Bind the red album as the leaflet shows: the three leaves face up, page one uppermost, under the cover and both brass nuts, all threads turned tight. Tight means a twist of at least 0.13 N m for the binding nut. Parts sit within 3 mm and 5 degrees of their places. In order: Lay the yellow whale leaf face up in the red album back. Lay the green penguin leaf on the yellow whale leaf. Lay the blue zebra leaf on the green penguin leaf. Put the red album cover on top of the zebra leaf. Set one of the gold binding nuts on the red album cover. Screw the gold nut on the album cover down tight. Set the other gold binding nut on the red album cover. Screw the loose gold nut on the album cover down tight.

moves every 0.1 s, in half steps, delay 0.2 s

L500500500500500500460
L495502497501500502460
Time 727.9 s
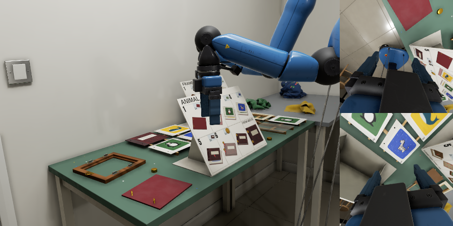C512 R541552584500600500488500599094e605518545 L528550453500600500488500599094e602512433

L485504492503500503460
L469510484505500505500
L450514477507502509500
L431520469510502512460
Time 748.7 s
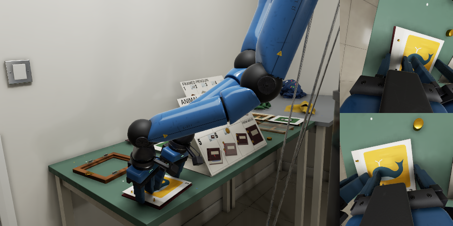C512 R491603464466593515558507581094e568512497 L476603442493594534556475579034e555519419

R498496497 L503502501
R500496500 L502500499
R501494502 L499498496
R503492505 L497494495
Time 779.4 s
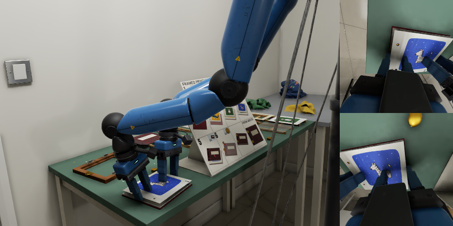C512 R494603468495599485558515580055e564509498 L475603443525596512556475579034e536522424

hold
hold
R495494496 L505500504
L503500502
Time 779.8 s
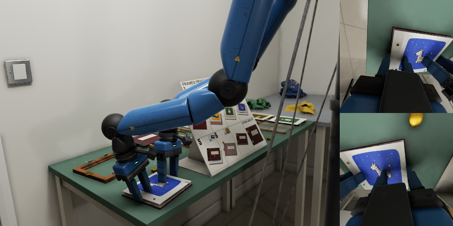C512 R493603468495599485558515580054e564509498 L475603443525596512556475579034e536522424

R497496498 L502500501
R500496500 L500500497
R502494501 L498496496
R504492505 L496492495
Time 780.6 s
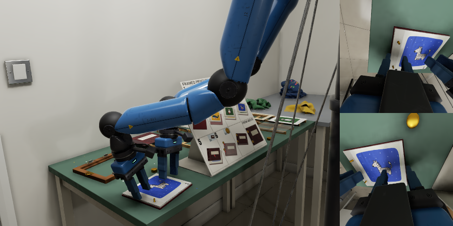C512 R494599469494599484558516580053e568512500 L474599442526596513556474578033e535522424

R462450531502500504500 L463452530504496505500
R450450540504498505500 L450452540505496506500
R443454550504498505500 L447454551507496508500
R441456559504500505500 L446456559508496509500
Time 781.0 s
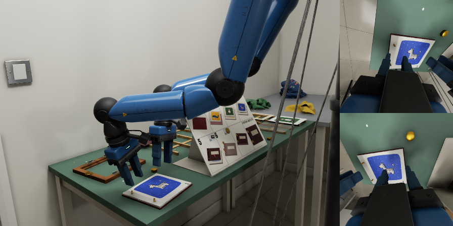C512 R486589476492599486557516581050e566511502 L466589448521596516556475579033e532521425

R451462569504500505500 L453464567507496510500
R463470577505500506500 L464472575507494510500
R475480586505500506500 L475478584507494510500
R482484594505500506500 L485482591507496510500
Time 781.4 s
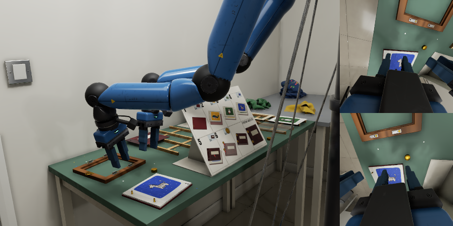C512 R474580493487599489556516581050e560508507 L455581465512597523554474580033e525518429

R487490598505500506500 L489488594507496510500
R489492599502500507500 L490490597507494510500
R490492597502500507500 L490492597509494512500
R489492599505500506500 L490492597509494512500
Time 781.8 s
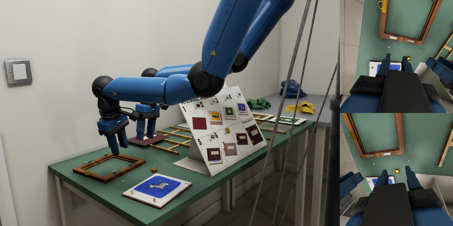C512 R471578512483598491555517582050e560508515 L452578484505596527553475581033e523516436

R489492599505498506500 L487490598507496510500
R490490597505498506500 L486490599507496510500
R489490599505500506500 L486490599507494510500
R486492602505500506500 L489490599507494510500
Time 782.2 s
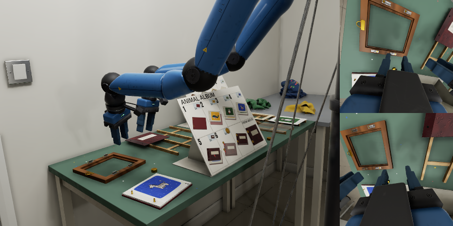C512 R469576534478597494553517583050e559506523 L449576506496595532553475581033e519513445

R486492602504500505500 L489490599507496510500
R487492600504500505500 L487490598507496510500
R487490598505500506500 L489490594507494510500
R489490592505500506500 L490490590507494510500
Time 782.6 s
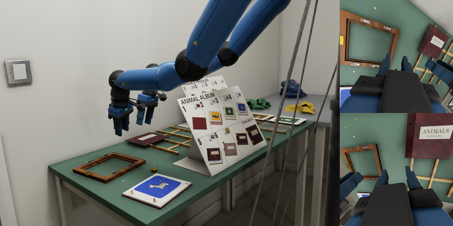C512 R465574560473596497552517584050e555501533 L446574531487592537551474582033e514505456

R491492578504500505500 L491492576506496509500
R493494562502500504500 L493492560504498508500
R494494541502500504500 L496494539504498505500
R496496525 L498496523
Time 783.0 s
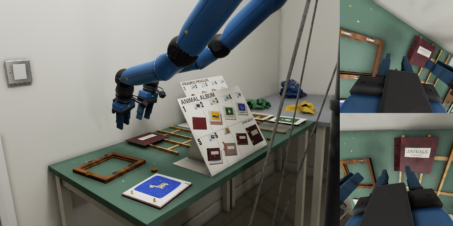C512 R463573575470595499551517584050e550492543 L445573545480590540550474583033e510495468

R500498510 L498498509502500501500
hold
hold
hold
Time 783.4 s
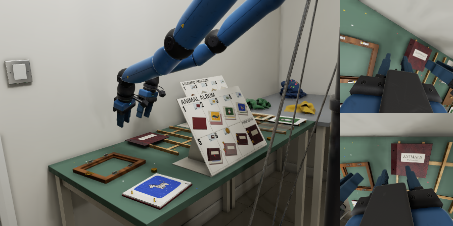C512 R463573578469595499551517584050e549490545 L444573549479589541550474582033e509492471

hold
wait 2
L498500499
hold
hold
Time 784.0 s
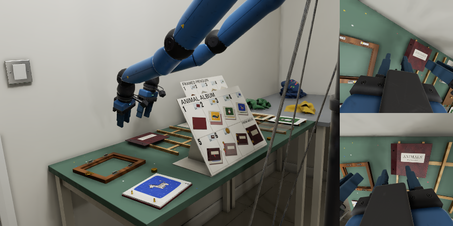C512 R463573578469595499551517584050e549490545 L444573549479589541550474582033e508492471

hold
B502502495
B507508481
B513515464
B518521452
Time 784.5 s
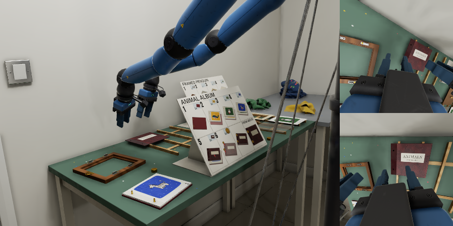C512 R465572581469595500553517583050e549490546 L445572552480589541553474581033e507492473

B520523447
B518521451
B513515462
B507508480
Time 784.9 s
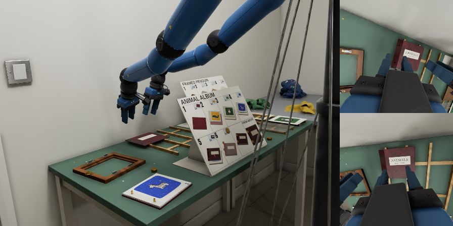C512 R472573597470595505565517574050e551490549 L448573571487589544564474572033e499492484

hold
R507494499
hold
hold
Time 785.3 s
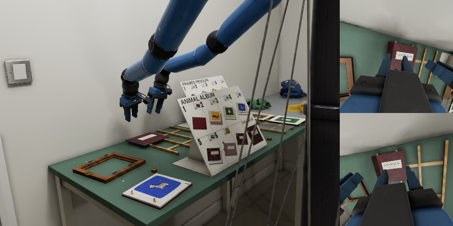C512 R475573601470595506568517571050e552490550 L450573576488589544567474570033e497491486

hold
hold
hold
hold
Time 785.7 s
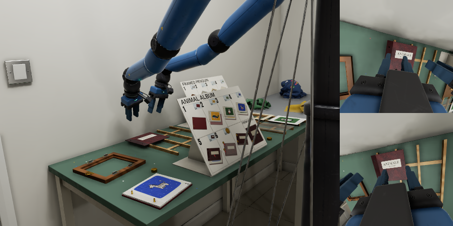C512 R475573601470595506568517572050e552490550 L450573575488589544567474570033e497492486

hold
hold
R500504500e500506500 L500504500e500506500
R498518499e500518500 L498518499e500518500
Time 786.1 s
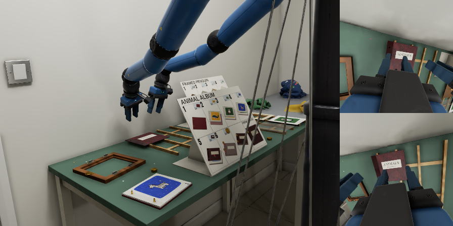C512 R475572601469595506568517572050e552490550 L451572576488589544567474570033e497492486

R498534499e500530500 L498534499e500532500
R500546500e497532503 L500546500e498532505
R500548500e493530506 L500548500e494528508
R500544500e496530505 L500544500e497530507
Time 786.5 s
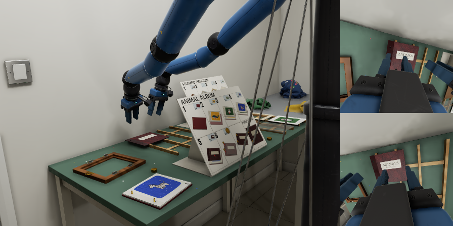C512 R475578600470595506568517572050e551495551 L450578575488589544567474570033e497497487

R502540501e499538502 L500540500e499538502
R500538500e503544499 L500538500e501544498
R500540500e501544498 L500538500e501544498
R500540500e500542500 L500540500e501542498
